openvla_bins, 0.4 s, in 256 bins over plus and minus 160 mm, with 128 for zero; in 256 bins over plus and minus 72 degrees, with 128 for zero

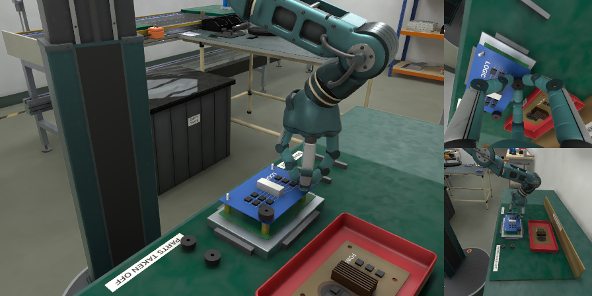R 145 52 650, -1 89 45, 74 31 -60, 19, tips 0 -18 152, 15 9 152, -16 9 152. Base. Camera 428, 0 -89 -46

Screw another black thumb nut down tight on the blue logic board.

128 128 128 128 204 167 7 128 128 128 128 128 128 128 128 128 128 128 128
